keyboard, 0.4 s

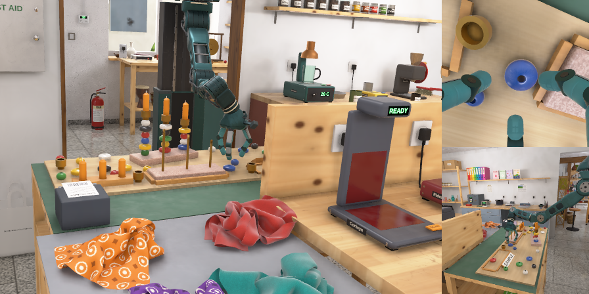R 66 448 1618, 0 100 0, -96 0 -29, 56, tips 0 -37 153, 31 18 153, -31 18 153. Base. Camera 525, 2 26 97, 100 -6 0

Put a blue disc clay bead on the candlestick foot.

> a2 f20 s3 q5
